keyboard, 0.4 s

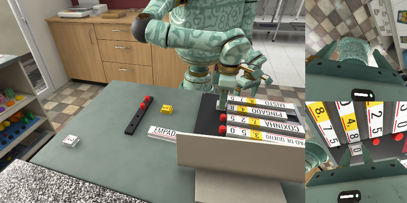R 229 405 540, 1 100 0, -33 0 -95, 33. L 454 579 802, 0 100 0, -91 0 -42, 110. Base. Camera 1312, -3 58 81, 100 6 0

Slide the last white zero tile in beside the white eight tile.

R> d3 f10 s1 x32
